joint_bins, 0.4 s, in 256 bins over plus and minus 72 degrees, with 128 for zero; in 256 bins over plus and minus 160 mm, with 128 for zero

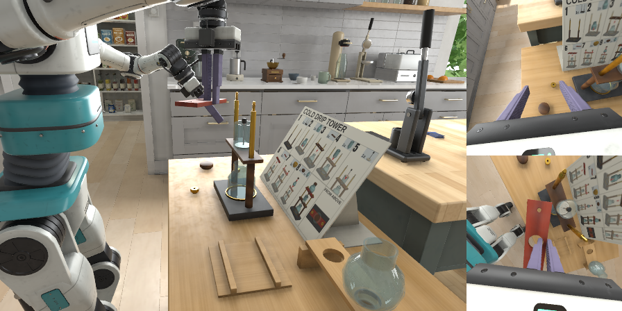R joints 106 24 -89 99 -74 102 22, 414 -93 325, -4 -10 -99, 81 -59 3, 11. L joints 55 54 -62 129 -140 83 62, 503 199 212, 61 -5 -79, -9 -100 0, 80. Torso joints 395. Base. Camera 246 -810 448, 29 89 -35, 95 -30 3

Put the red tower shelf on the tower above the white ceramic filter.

128 122 133 112 125 130 90 1 128 128 128 128 128 128 128 159 128 128 128 128
